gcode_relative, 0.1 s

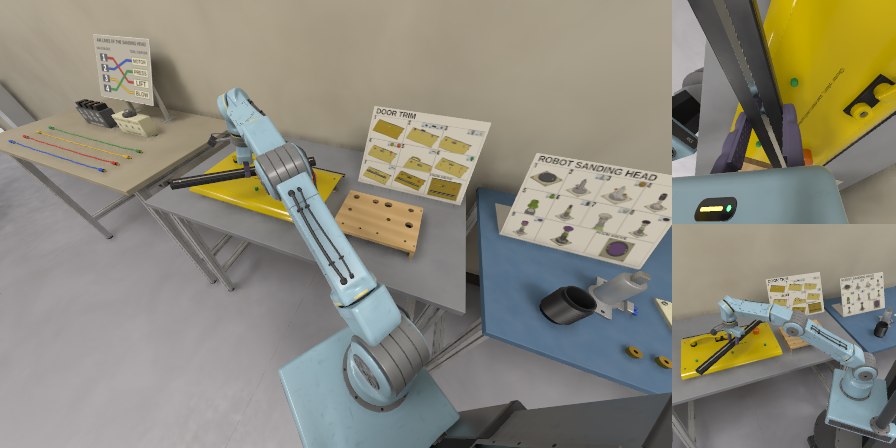R 741 76 165, 3 13 -99, 98 -21 0, 36. Head -30 47. Camera 9 145 596, 59 -34 -73, -50 -87 0

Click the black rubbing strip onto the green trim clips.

G91 G1 X2.5 Y-2.8 Z-1.5 A-0.1 B0.0 C-4.1 S23.7
